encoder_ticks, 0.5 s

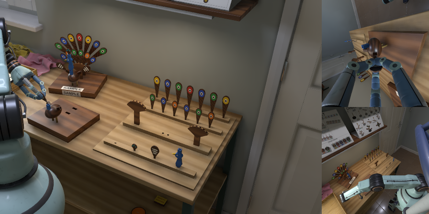R joints -50 66 61 -33 96 11, 403 304 135, -1 -80 -60, 63 47 -62, 0, tips 0 -7 146, 6 1 146, -8 6 147. Torso joints 314. Base. Camera -460 -699 919, 74 37 -56, 47 -88 3
1478,2802,2737,1670,3142,2174,0,0,-7,146,6,1,146,-8,6,147,314,0,0,2048

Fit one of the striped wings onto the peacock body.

1477,2798,2738,1671,3144,2174,31,0,-25,146,22,12,146,-26,15,146,314,0,0,2048
